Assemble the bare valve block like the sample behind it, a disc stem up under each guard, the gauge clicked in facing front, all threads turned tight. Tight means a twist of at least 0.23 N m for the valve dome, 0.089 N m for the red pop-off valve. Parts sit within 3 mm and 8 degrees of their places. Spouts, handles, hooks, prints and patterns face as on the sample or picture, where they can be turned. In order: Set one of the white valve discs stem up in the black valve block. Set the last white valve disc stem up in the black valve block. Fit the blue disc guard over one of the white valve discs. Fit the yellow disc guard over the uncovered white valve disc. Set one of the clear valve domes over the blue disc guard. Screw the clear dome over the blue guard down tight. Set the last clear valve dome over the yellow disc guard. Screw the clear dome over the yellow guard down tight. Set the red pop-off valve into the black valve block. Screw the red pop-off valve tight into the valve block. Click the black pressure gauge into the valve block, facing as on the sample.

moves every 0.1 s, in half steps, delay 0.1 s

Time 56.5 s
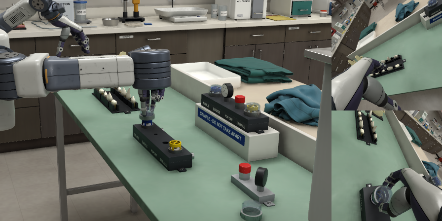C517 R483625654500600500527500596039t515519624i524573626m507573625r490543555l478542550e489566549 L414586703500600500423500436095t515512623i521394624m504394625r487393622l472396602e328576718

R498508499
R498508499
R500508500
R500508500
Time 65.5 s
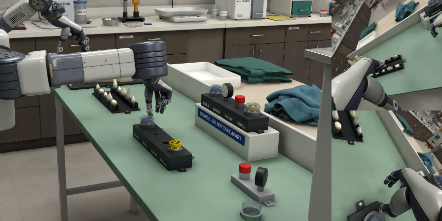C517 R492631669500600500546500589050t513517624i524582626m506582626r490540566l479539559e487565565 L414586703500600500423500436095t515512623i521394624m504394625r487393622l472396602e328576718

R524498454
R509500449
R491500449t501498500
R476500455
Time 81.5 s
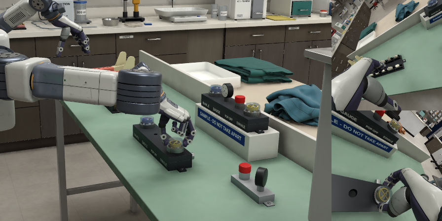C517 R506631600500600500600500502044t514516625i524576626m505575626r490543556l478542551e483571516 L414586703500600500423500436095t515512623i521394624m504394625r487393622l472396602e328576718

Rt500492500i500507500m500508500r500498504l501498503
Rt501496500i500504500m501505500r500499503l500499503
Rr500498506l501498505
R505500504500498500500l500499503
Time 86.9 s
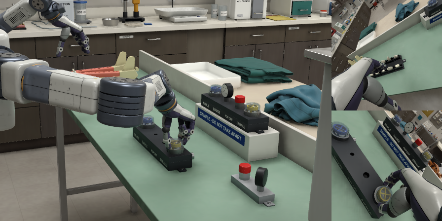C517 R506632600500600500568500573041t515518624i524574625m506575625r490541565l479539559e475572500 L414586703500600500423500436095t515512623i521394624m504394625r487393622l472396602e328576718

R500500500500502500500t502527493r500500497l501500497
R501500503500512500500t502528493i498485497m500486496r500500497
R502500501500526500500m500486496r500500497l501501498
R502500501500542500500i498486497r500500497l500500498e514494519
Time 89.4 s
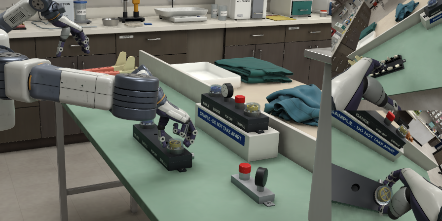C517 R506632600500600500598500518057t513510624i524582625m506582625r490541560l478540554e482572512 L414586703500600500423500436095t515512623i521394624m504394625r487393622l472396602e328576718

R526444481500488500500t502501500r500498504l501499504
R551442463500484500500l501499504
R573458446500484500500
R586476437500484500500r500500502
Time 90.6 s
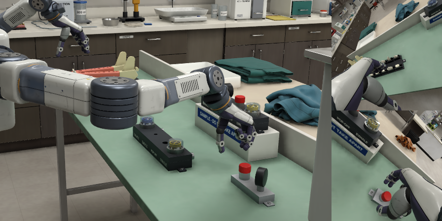C517 R549625568499600500590501545056t515511624i524582625m506582625r490540566l478539560e472572496 L414586703500600500423500436095t515512623i521394624m504394625r487393622l472396602e328576718

R520522484
R508510492
hold
hold
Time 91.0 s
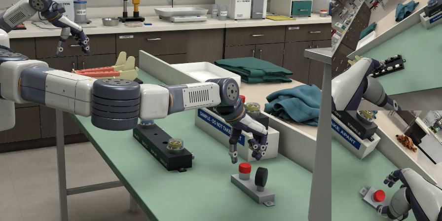C517 R553629565500600500588500547056t515511624i524582625m506582625r490540566l478539560e473572496 L414586703500600500423500436095t515512623i521394624m504394625r487393622l472396602e328576718

R499516502t500506500i500495500m500495500
R499532502e505498504
R499536502i500495500m500495500
R502528501t500504500i500495500m500495500
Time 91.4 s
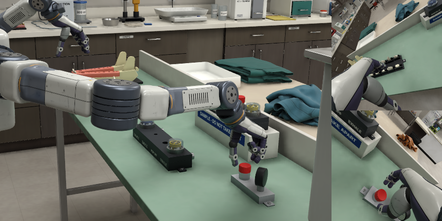C517 R553633565500600500588500547047t515516624i524578625m506577625r490540566l478539560e473572497 L414586703500600500423500436095t515512623i521394624m504394625r487393622l472396602e328575718

R500518500t500504500m500495500
Ri500496500m500495500
R497502501498498499500t500503500i500496500m500495500
Rt500503500i500496500m500495500
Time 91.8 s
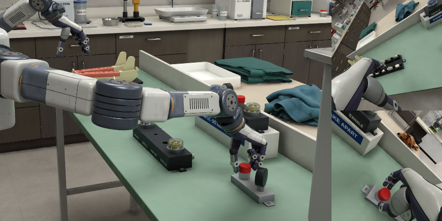C517 R553636566500600500588500547037t515520624i524573625m506571625r490540566l478539560e473573497 L414586703500600500423500436095t515512623i521394624m504394625r487393622l472396602e327575718

R500500500500500500500t500503500i500496500m500495500
R500496500t500503500i500496500m500495500
R500480500500496500500t500503500i500496500m500495500
R496460505500492500500t500503500i500496500m500500499
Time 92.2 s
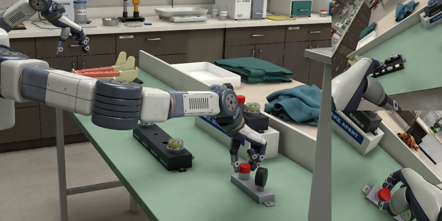C517 R553635566500600500588500548029t515523624i524568625m506566626r490540566l478539560e473572497 L414586703500600500423500436095t515512623i521394624m504394625r487393622l472396602e327575718

R477442523500486500500t500499500i500496500m500501499
R455434544500478500500t500503500i499499500m500497500
R435444561500474500500t501514497i499495498m500492498r500500498l501501498
R424458572500474500500t502524493i498491497m499488496r500500497
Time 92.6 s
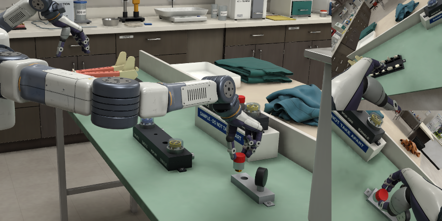C517 R547624572500600500582500558026t515523624i524566625m506564625r490540566l478539560e472571496 L414586703500600500423500436095t515512623i521394624m504394625r487393622l472396602e328575718

R417472578500474500500t502525492i499489496m499489495r500500497l501500497
R416476579500474500500t502525492i498488496m499488495r500500497l501500497
R416478579499474502500i498487496r500500497
R416480579501474503500m500488495r500500497l500500498e516490524 Le502500501
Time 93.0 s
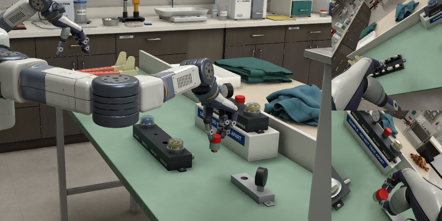C517 R530618587501600499570500572023t515526624i523565625m506563625r490540562l479540556e474570498 L414586703500600500423500436095t515512623i521394624m504394625r487393622l472396602e328575718

R415482581502474501500r500500497l500500498e519488528
R415486581500472500500e521490533
R414496581500472500500r500501497l500501498
R417510578499472502500
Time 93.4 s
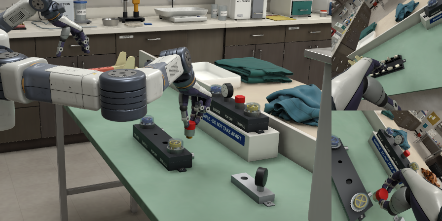C517 R513615604501600500555500584023t515526624i523565625m506563625r490540559l479540553e478568505 L414586703500600500423500436095t515512623i521394624m504394625r487393622l472396602e328575718

R431532566501474503500
R448548550502476501500r499501499l500501499
R471552527502484501500
R486542512500490500500
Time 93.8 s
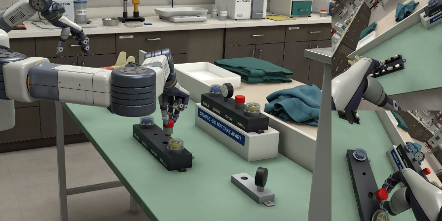C517 R500622616500600500539500592023t515526624i523565625m506563625r490542557l478541552e482571512 L414586703500600500423500436095t515512623i521394624m504394625r487393622l472396602e328575718

R497524501t501524492r500501499l500501499
R500510500
hold
hold
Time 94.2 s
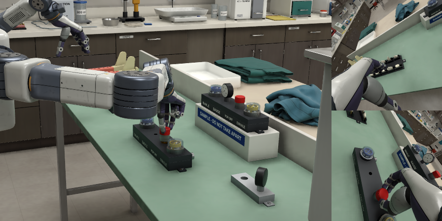C517 R499626617500600500537500593023t515526624i523565625m506563625r490542556l478542551e482572512 L414586703500600500423500436095t515512623i521394624m504394625r487393622l472396602e327575718

hold
R503500499
R504498500503500499500
R506498501
R504504500501500498500
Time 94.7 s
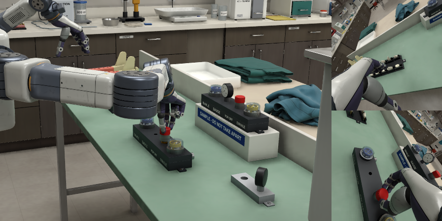C517 R499626617501600500537499593023t515526624i523565625m506563625r490542556l478542551e482572512 L414586703500600500423500436095t515512623i521394624m504394625r487393622l472396602e327575718

R503508499
R500510500
R500508500
hold
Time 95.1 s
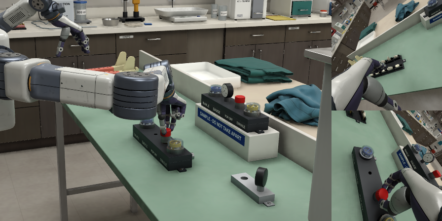C517 R500627617501600500537499593023t515526624i523565625m506562625r490542556l478542551e482572512 L414586703500600500423500436095t515512623i521394624m504394625r487393622l472396602e327575718

hold
R503510499499516502500
R503514499498536504500
R501516498498564504500i499489497m500489496r500501500e506518516
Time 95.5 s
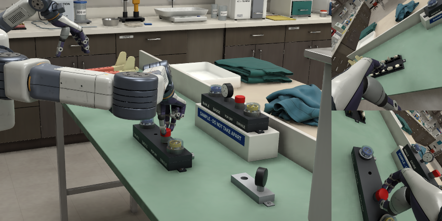C517 R500627617501600501543499590023t515526624i523565625m506562624r490542556l478542551e482572513 L414586703500600500423500436095t515512623i521394624m504394625r487393622l472396602e327575718

R502516496499588502500e512528533
R500516496497606501500e521526559
R499514497497612501500e526520583
R499514497498586499500e520514570
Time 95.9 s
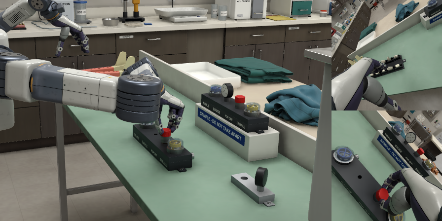C517 R499628617500600501587500549023t514526624i524564625m507562625r490543556l478542551e486576523 L414585703500600500423500436095t515512623i521394624m504394625r487393622l472396602e327575718

R501514498500542500500e508508536
Re502504512
Rt505525492
hold
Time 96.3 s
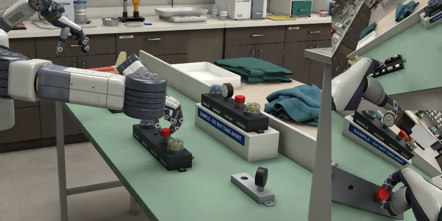C517 R499628617501600501597499522023t513526624i524564625m507562625r490543556l478542551e487577527 L414585703500600500423500436095t515512623i521394624m504394625r487393622l472396602e327575718

R502502501500500500500
hold
hold
hold
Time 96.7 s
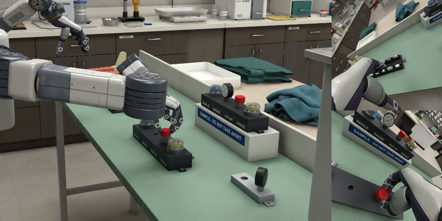C517 R499627617501600501597499523023t514525624i524564625m507562625r490543556l478542551e487577527 L414586703500600500423500436095t515512623i521394624m504394625r487393622l472396602e327575718

R502500501
hold
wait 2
R500500500t505526492
hold
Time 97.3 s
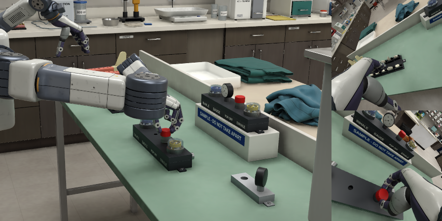C517 R499627616501600501597499523023t514525624i524564625m507562625r490543556l478542551e487577527 L414586703500600500423500436095t515512623i521394624m504394625r487393622l472396602e327575718

hold
hold
Rt504524493
Rt502512498i499495499m499494498
Rt500499500i500501500m500501500
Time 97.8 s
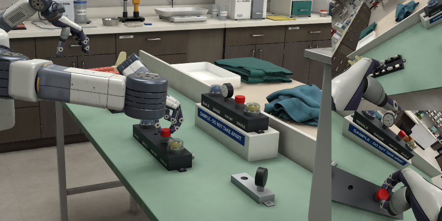C517 R499627616501600501597499522023t515525624i524564625m507562625r490543556l478542551e487577527 L414586703500600500423500436095t515512623i521394624m504394625r487393622l472396602e327575718

Rt500498500i500502500m500503500
Rt500496500i500504500m501505500
Rt500493500i500509500m500511500r500498502l500499502
Ri500507500r500497504
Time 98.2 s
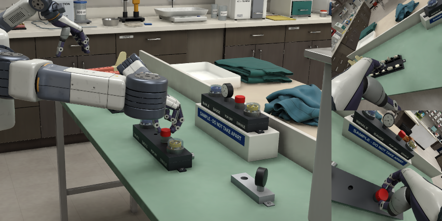C517 R499627616501600501597499522031t515522624i524568625m507567625r490543556l478542551e487577527 L414586703500600500423500436095t515512623i521394624m504394625r487393622l472396602e327575718

Rt500498500r500498507l501498505
Rt500501500i499501500l501497504
R507504509497498501500r500500504l501499505
R516510524497496501500r500500502l500499504
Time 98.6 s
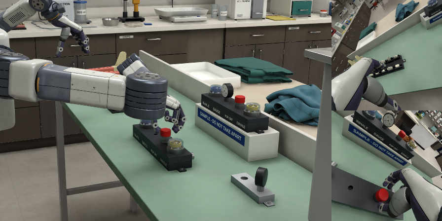C517 R499627617501600501597499523041t515518624i524574625m506575625r490540563l479539556e487577528 L414586703500600500423500436095t515512623i521394624m504394625r487393622l472396602e327575718

R521512533497492501500r500500502l500500502
R521508528500492500500t501502500r500500502l500500501
R522504520500492500500t501506500
R526504511500490500500t500507499
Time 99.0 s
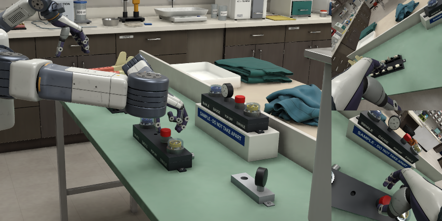C517 R503629622500600500596500527046t516514625i523574625m506575625r490540566l478539559e488577532 L414586703500600500423500436095t515512623i521394624m504394625r487393622l472396602e327575718

R528504501500490500500t499508499
R527502494501492498500t497507499
R523502486501492498500t495505500
R519502480500490500500t492503500
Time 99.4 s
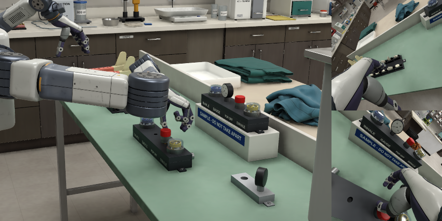C517 R507629623500600500594500533037t520522624i523574625m506575625r490540566l478539559e487577530 L414586703500600500423500436095t515512623i521394624m504394625r487393622l472396602e327575718

R511502474500490500500t492499500
R503502473500490500500t494495500
R491502475500490500500t496493501
R485502478500490500500t498491501
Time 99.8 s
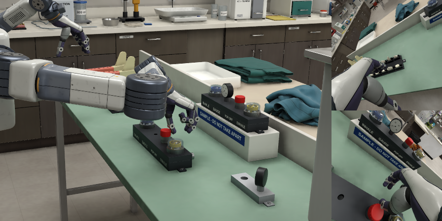C517 R510629619500600500592500539033t512526623i523574625m506575625r490540566l478539559e486577524 L414586703500600500423500436095t515512623i521394624m504394625r487393622l472396602e327575718

R478502486500490500500t500491501
R473502491500490500500t502492501
R474500500500492500500t504494501
R475500507500492500500t504495501
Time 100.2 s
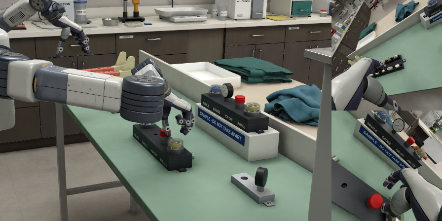C517 R505629616500600500589500546041t510518624i523574625m506575625r490540566l478539559e485577521 L414586703500600500423500436095t515512623i521394624m504394625r487393622l472396602e327575718

R478500517500492500500t505497500
R482500521500492500500t505500500
R490500524500492500500t505503500
R497500527500490500500t504505500
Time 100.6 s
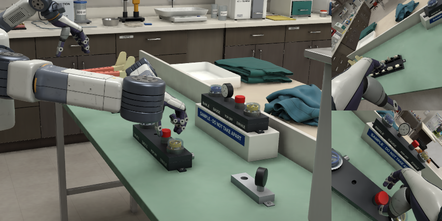C517 R501629619500600500586500551046t514513625i523574625m506575625r490540566l478539559e486577523 L414586703500600500423500436095t515512623i521394624m504394625r487393622l472396602e327575718

R504500526500490500500t503506500
R511500524500492500500t501507499
R518502519500492500500t499508499
R525502513502492501500t498507499
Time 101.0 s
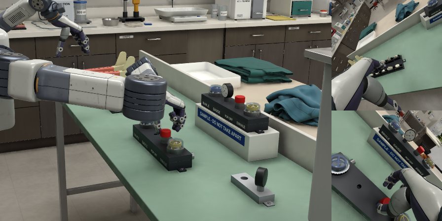C517 R502629624500600499583500556044t519516625i523574625m506575625r490540566l478539559e487577527 L414586703500600500423500436095t515512623i521394624m504394625r487393622l472396602e327575718

R528500501502492501500t497506499
R527500494501490498500t495504500
R522500483501490498500
R516502478500492500500t493498500
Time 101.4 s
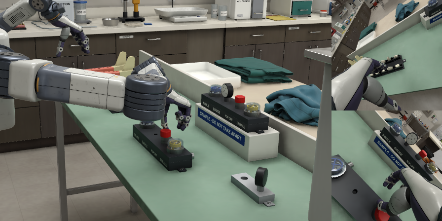C517 R507629625500600500579499561035t519525624i523574625m506575625r490540566l478539559e486577525 L414586703500600500423500436095t515512623i521394624m504394625r487393622l472396602e327575718

R508504475499492502500t494495500
R500504474498490499500t495492501
R491504475500490500500t497491501
R483504478500490500500t499490501
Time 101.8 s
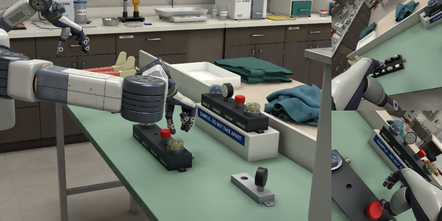C517 R508629621501600500575499566034t512525623i523574625m506575625r490540566l478539559e485577520 L414586703500600500423500436095t515512623i521394624m504394625r487393622l472396602e327575718

R477502484499492502500t502491501
R474502489500492500500t503493501
R468502493500492500500t504497501
R461504494500490500500t505499500
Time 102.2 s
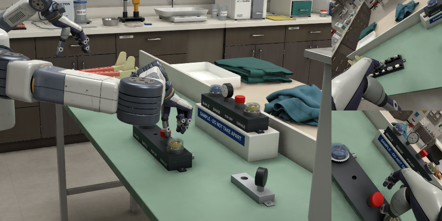C517 R504630618500600500571500571044t511516624i523574625m506575625r490540566l478539559e483577516 L414586703500600500423500436095t515512623i521394624m504394625r487393622l472396602e327575718

R467504495t505501500
Rt501503500
Rt500503500
Rt499503500
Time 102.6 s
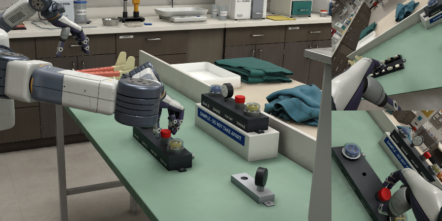C517 R499630617500600500568500573042t516517625i523574625m506575625r490540566l478539559e483577515 L414586703500600500423500436095t515512623i521394624m504394625r487393622l472396602e327575718

hold
R501498503
R503498519500502500500
R506496533500504500500
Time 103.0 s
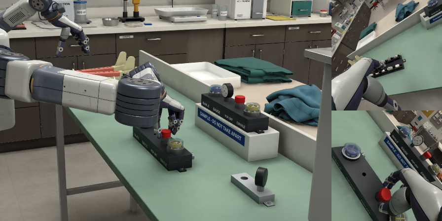C517 R499630618500600500569500573040t515519625i523574625m506575625r490540566l478539559e483577517 L414586703500600500423500436095t515512623i521394624m504394625r487393622l472396602e327575718

R507498535500504500500
R509498530500506500500e511492531
R514500523500506500500t500507499e509492525
R522500520500506500500t499508499e507498525
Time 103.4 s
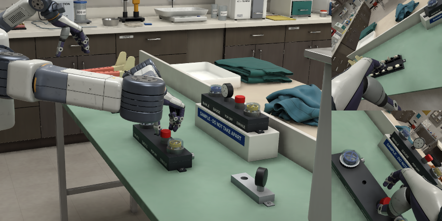C517 R500630624500600500571500570046t518514625i523574625m506575625r490540566l478539559e486576523 L414586703500600500423500436095t515512623i521394624m504394625r487393622l472396602e327575718

R528500516500506500500t497509499
R535500510500506500500
R539500501501506498500t495505499
R539500490501506498500t495501499
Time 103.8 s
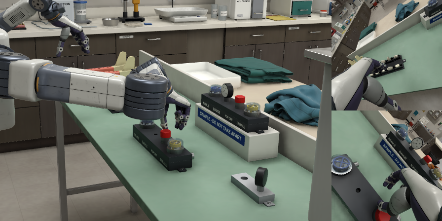C517 R506630627500600500574500567037t516523624i523574625m506575625r490540566l478539559e487577527 L414586703500600500423500436095t515512623i521394624m504394625r487393622l472396602e327575718

R532500477500506500500t498498500
R521502466500504500500t500497501
R506500459500504500500t501497501
R495500456500506500500
